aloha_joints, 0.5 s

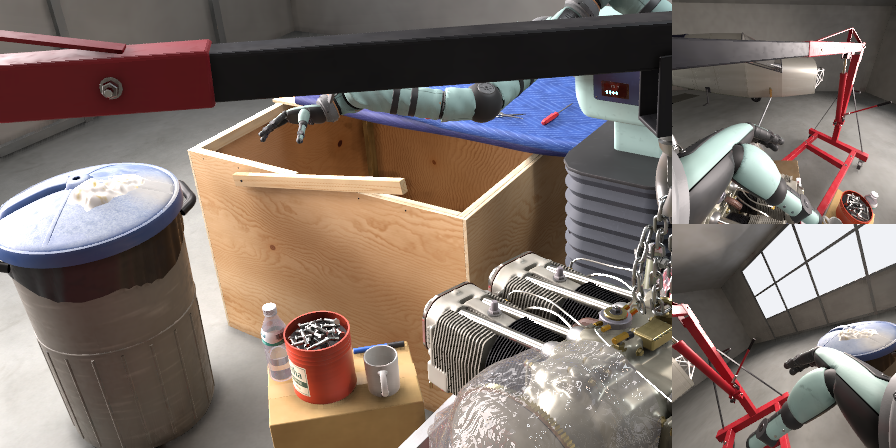R joints 86 10 84 63 -18 -44 50, 739 -501 1174, 93 16 -33, 17 -98 0, 81, tips 13 -10 103, 18 89 104, 3 90 105. L joints 100 38 -35 87 94 -109 133, 559 1 1357, 24 -67 -71, -94 -34 0, 81, tips 13 10 103, 18 -89 104, 3 -89 105. Torso joints 276. Camera 1861 781 1873, -61 -63 -48, -66 74 -13
[1.753, 0.664, -0.614, 1.524, 1.642, -1.910, 2.321, 1.00, 0.013, 0.010, 0.103, 0.018, -0.089, 0.104, 0.003, -0.089, 0.105, 1.503, 0.169, 1.459, 1.105, -0.322, -0.762, 0.871, 1.00, 0.013, -0.010, 0.103, 0.018, 0.089, 0.104, 0.003, 0.090, 0.105, 0.276]

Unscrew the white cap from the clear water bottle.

[1.773, 0.679, -0.633, 1.525, 1.651, -1.895, 2.323, 1.00, 0.013, 0.010, 0.103, 0.018, -0.089, 0.104, 0.003, -0.089, 0.105, 1.517, 0.167, 1.463, 1.121, -0.316, -0.773, 0.863, 1.00, 0.013, -0.010, 0.103, 0.018, 0.089, 0.104, 0.003, 0.090, 0.105, 0.266]
